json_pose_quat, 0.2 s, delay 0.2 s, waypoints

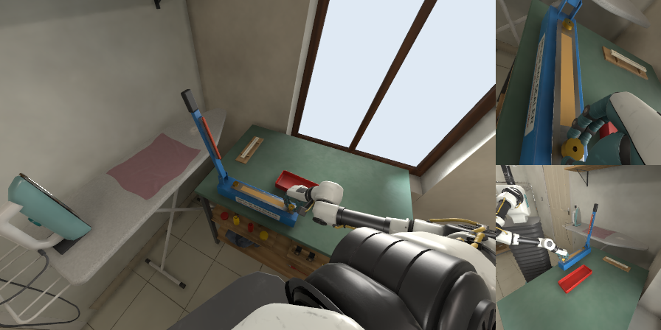R 309 -431 96, 0 0 -100, 100 8 0, 19, tips 17 30 124, 24 63 125, 6 64 125, -10 42 56, -22 42 51. Base. Head -33 46. Camera 57 -50 792, 58 -37 -72, -54 -84 0
{"arm": {"position": [0.309, -0.431, 0.096], "rotation": [0.002, -0.677, -0.736, 0.000], "gripper": 0.019, "thumb": [0.017, 0.030, 0.124], "index": [0.024, 0.063, 0.125], "middle": [0.006, 0.064, 0.125], "ring": [-0.010, 0.042, 0.056], "little": [-0.022, 0.042, 0.051]}, "base": [0.000, 0.000, 0.000], "head": [-0.569, 0.808]}

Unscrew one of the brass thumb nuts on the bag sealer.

{"arm": {"position": [0.309, -0.432, 0.096], "rotation": [0.001, -0.500, -0.866, 0.000], "gripper": 0.004, "thumb": [0.015, 0.047, 0.118], "index": [0.023, 0.055, 0.122], "middle": [0.006, 0.056, 0.122]}, "base": [0.000, 0.001, 0.000], "head": [-0.559, 0.806]}
